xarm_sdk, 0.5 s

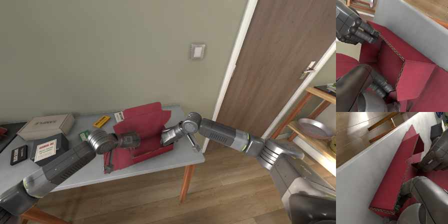R 497 -136 833, 42 -14 -90, -2 99 -16, 6, tips 15 35 122, 22 56 123, 6 57 122, -10 41 59, -21 40 53. L 530 63 836, 56 10 -82, -5 100 9, 0, tips 16 -39 123, 20 -55 125, 4 -47 123, -10 -43 56, -22 -42 51. Base. Head -14 37. Camera 97 -22 1389, 75 -19 -63, -24 -97 1
right.set_servo_cartesian([496.9, -135.7, 832.9, -169.9, 24.2, -174.8])
right.set_gripper_position(56)
right.move_thumb(15.3, 35.0, 121.8)
right.move_index(22.4, 55.7, 123.0)
right.move_middle(5.9, 56.8, 121.5)
right.move_ring(-10.0, 40.6, 58.6)
right.move_little(-21.4, 40.0, 53.1)
left.set_servo_cartesian([530.2, 62.9, 836.2, 173.9, 34.1, 179.2])
left.set_gripper_position(0)
left.move_thumb(15.9, -39.4, 123.4)
left.move_index(20.4, -54.8, 125.2)
left.move_middle(4.5, -47.4, 123.2)
left.move_ring(-10.0, -42.9, 55.9)
left.move_little(-21.7, -41.5, 51.1)
base.move(0.0, 0.0, 0.0)
head.move(-13.7, 36.9)

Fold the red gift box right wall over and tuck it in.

right.set_servo_cartesian([496.5, -132.2, 828.7, -170.3, 24.0, -174.9])
right.set_gripper_position(0)
right.move_thumb(19.3, 60.0, 112.1)
right.move_index(21.4, 44.7, 120.0)
right.move_middle(5.2, 47.3, 117.6)
right.move_ring(-10.0, 41.6, 56.6)
right.move_little(-21.3, 40.8, 51.4)
left.set_servo_cartesian([529.2, 59.8, 837.5, 174.7, 31.0, 179.2])
left.move_thumb(18.4, -69.2, 108.5)
left.move_index(19.8, -38.8, 117.9)
left.move_middle(5.0, -37.1, 116.9)
left.move_ring(-10.1, -43.2, 55.6)
left.move_little(-21.1, -40.7, 52.0)
base.move(-0.1, -0.1, 0.0)
